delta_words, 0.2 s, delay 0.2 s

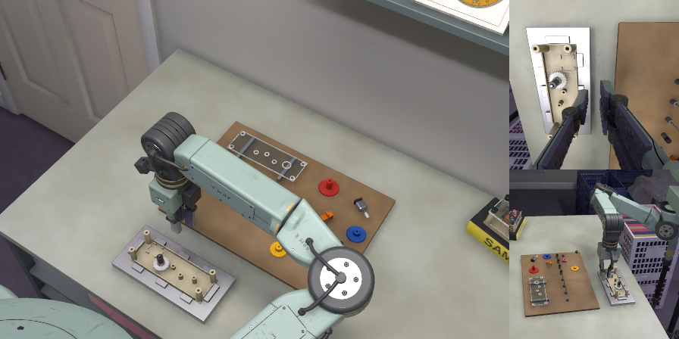R -138 1046 670, -1 100 0, 55 1 83, 16. Base. Camera 1148, 0 80 61, 100 -1 0

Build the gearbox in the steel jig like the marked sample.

R right 56 down 10 away 76 tipaway 0 B500500500
